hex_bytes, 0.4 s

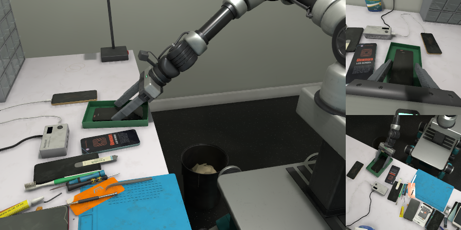R -179 533 869, -75 66 -5, -6 0 100, 84. Camera 555, 0 54 84, 100 0 0

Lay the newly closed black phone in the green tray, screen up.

9257FF52080080080058F
